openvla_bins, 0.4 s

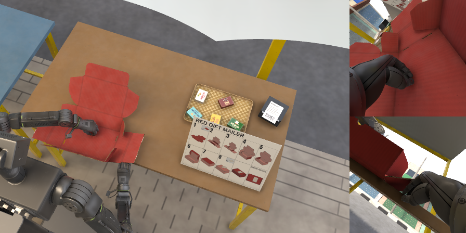R -269 235 1816, -2 -67 74, 4 -74 -67, 2, tips 12 32 104, 17 46 106, 4 46 105, -11 47 102, -23 49 92. L -436 91 1863, -4 45 89, -99 7 -9, 2, tips 13 -32 104, 17 -47 105, 3 -47 105, -10 -47 102, -23 -49 91. Base. Camera 2533, 4 -45 -89

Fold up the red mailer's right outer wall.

123 119 114 116 116 102 9 128 128 128 128 128 128 129 129 128 128 128 128 128 128 128 128 128 128 128 128 128 18 128 128 128 128 128 128 128 128 128 128 128 128 128 128 128 128 128 128
